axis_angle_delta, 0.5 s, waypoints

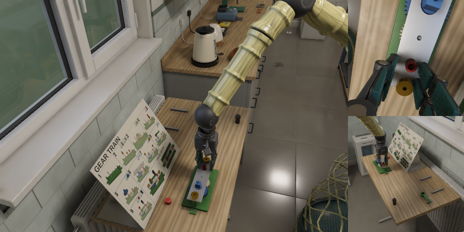R 805 69 81, 0 0 -100, 95 -31 0, 37. Camera 873 882 924, 5 -80 -60, -100 -1 -6

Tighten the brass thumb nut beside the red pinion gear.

position: -1.3 -4.4 0.0; gripper: 3.6
